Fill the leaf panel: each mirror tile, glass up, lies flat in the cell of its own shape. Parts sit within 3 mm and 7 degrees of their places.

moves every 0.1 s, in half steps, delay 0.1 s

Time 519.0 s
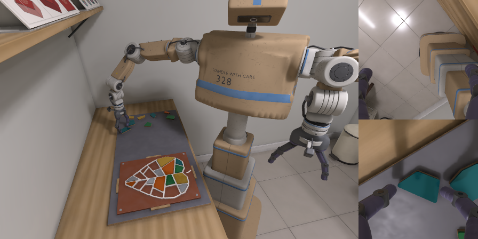C533 R408675503501600500535499594061t500461646i500539647e442563518 L591615358500600500413500549126t500575646i500426647e642529354

R502502501t500505500i500495500
Rt500505500i500495500
Rt500506500i500495500
Ri500495500
Rt500506500i500494500
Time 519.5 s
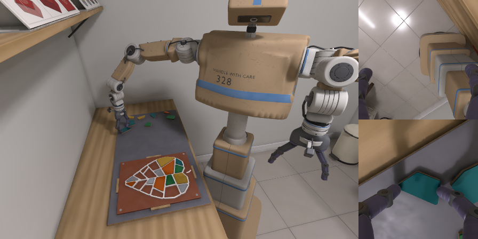C533 R408676503500600500535499594049t500468647i500534647e442564517 L591615358500600500413500549126t500575646i500426647e642529354

Rt500506500
Rt500506500i500499500
Rt500503499i500496499
R502498501t500507497i500489497
R502488501t500511496i500482495
R506478498t500513496i500481495
R515474485501492502500
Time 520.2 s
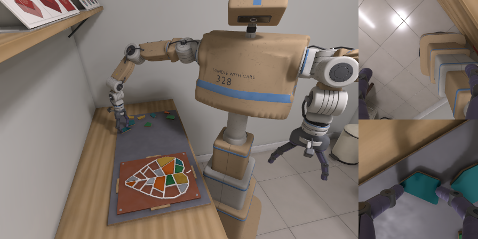C533 R408675503501600500535500594044t500472646i500533647e442563518 L590615358500600500413500549126t500575646i500426647e641529354

R524478466501484502500
R537486441500474500500
R548492422499464498500
R557494409499458498500
R561496401500454500500
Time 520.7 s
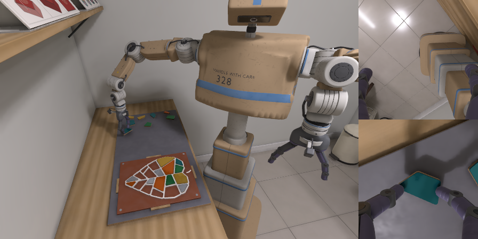C533 R415672492500600500517500598044t500472646i500533647e442562518 L591615358500600500413500549126t500575646i500426647e642529354

R561496401500454500500e483510447
R563496401500454500500
R562492397498452501500
R564492398499452498500
R563488401499454498500
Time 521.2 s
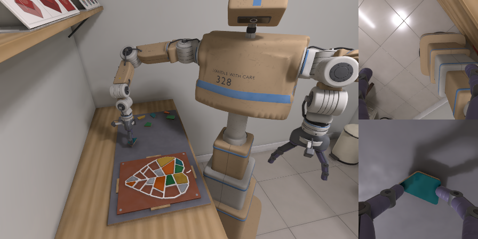C533 R430671465500600500475500597044t500472646i500533647e439565505 L591615358500600500413500549126t500575646i500426647e642529354

R564486403500454500500
R563486401500454500500
R563488401500454500500
R563494401500454500500
R562496399500454500500
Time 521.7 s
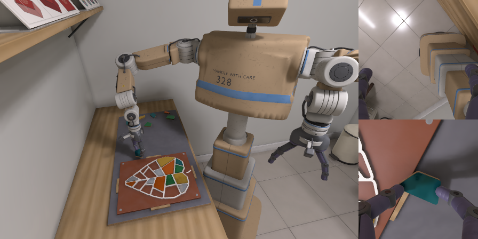C533 R446669438500600500437500578044t500472646i500533647e438568481 L591615358500600500413500549126t500575646i500426647e641529354

R560496404498456499500
R554498414498460499500
R542500436500468500500
R532504453500476500500
R519508474498488501500
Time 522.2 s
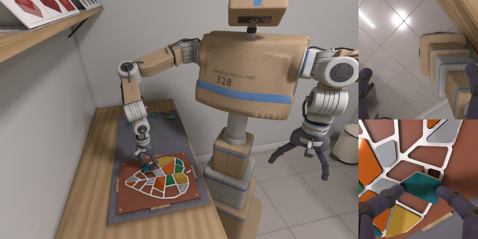C533 R460669414500600501413500549044t500472646i500533647e446570457 L591615358500600500413500549126t500575646i500426647e642529354

R511510487498494501500
R503506497
hold
hold
hold
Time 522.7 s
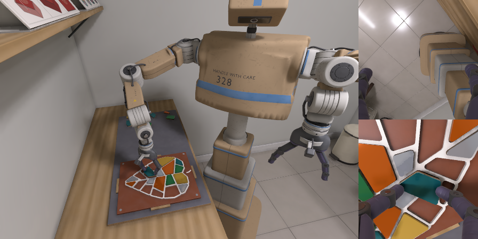C533 R463671410500600500410500543044t500472646i500533647e449572453 L591615358500600500413500549126t500575646i500426647e642529354

hold
hold
R499498504
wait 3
R501498504
R501500504
R501504504
R501506502
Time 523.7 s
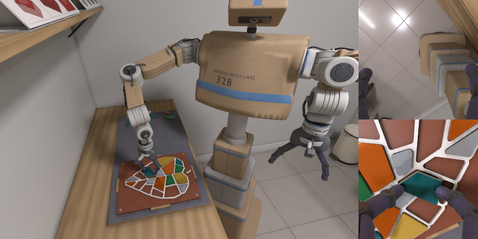C533 R462672411500600500410500543044t500472646i500533647e449572454 L591615358500600500413500549126t500575646i500426647e642529354

R501506502
R501506502
hold
hold
hold
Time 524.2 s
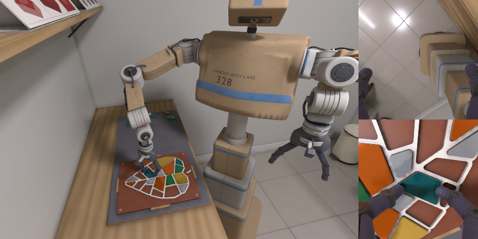C533 R462674410500600500410500543044t500471646i500532647e449573453 L591615358500600500413500549126t500575646i500426647e642529354

Rt500513497
Rt500509498i500486497
Rt500501499i500495499
Rt500495500i500501500
Rt500495500i500502500
Rt500495500i500503500
Rt500498500
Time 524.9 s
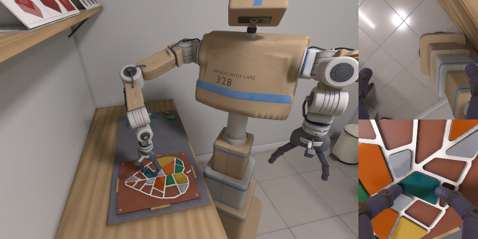C533 R462674411500600500410500543046t500469646i500531647e449573453 L591615358500600500413500549126t500575646i500426647e642529354

Ri500501500
hold
R501496502
R501492502
R502486501
R503482503500502500500
